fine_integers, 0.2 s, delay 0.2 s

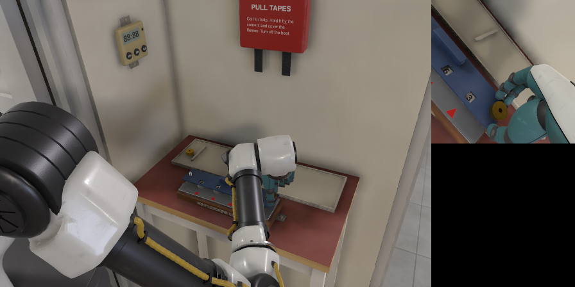R 458 -407 931, -1 -1 -100, 100 -4 -1, 36, tips 15 21 125, 24 72 126, 6 72 125, -10 41 64, -22 40 58. Base. Camera -214 -405 1525, 82 16 -54, 15 -99 -6
45775,-40663,93076,22681,21709,-215,3639,1508,2072,12455,2391,7198,12554,650,7225,12531,-981,4090,6408,-2207,3994,5785,0,0,0

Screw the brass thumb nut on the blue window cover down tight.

45762,-40693,93023,13117,28573,-100,3653,1512,2064,12458,2392,7205,12551,634,7164,12555,-979,4074,6645,-2101,3982,5906,0,-10,4
